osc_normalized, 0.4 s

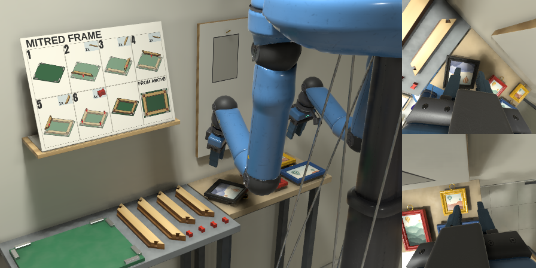R 523 -308 122, 32 -1 -95, 6 -100 3, 36. L 476 98 139, 28 -9 -95, 48 -85 22, 36. Camera -835 1064 946, 75 -52 -40, -56 -83 1

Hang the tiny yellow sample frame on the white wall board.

[-0.003, 0.081, -0.111, 0.043, -0.073, -0.071, 0.23, -0.052, 0.113, -0.041, -0.037, -0.053, 0.106, 0.24]
